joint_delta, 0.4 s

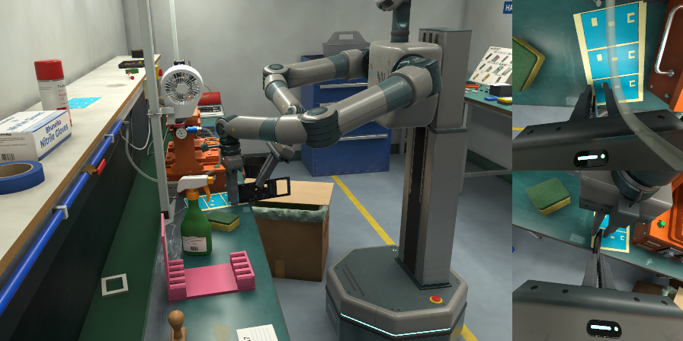R joints 86 -10 -104 87 57 -85 93, 602 185 67, 51 -5 -86, 15 -98 15, 5. L joints 76 29 -86 77 78 -85 60, 697 192 13, 0 1 -100, 19 -98 -1, 28. Torso joints 631. Base. Camera 781 1654 632, -11 -94 -33, -99 13 -3

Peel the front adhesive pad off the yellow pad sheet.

R508491502487515480491495 L496492495488497501500501 B500500500
